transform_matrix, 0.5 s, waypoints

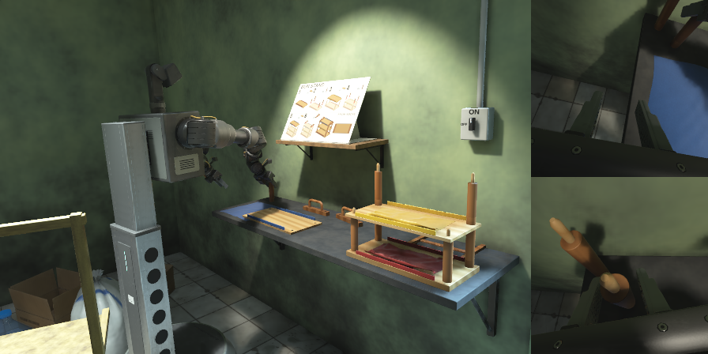R 754 21 893, 70 6 -71, 9 -100 0, 44. L 531 192 921, 66 -9 -74, -14 -99 0, 44. Base. Camera -835 -1441 1368, 71 68 -19, 68 -73 -6
right matrix: 0.703 0.092 0.705 0.754 0.065 -0.996 0.065 0.021 0.708 0.001 -0.706 0.893; gripper: 0.044
left matrix: 0.737 -0.139 0.662 0.531 -0.104 -0.990 -0.092 0.192 0.668 -0.001 -0.744 0.921; gripper: 0.044
base: 0.000 0.000 0.000

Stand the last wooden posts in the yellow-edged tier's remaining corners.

right matrix: 0.702 0.092 0.706 0.754 0.065 -0.996 0.065 0.021 0.709 0.001 -0.705 0.894; gripper: 0.006
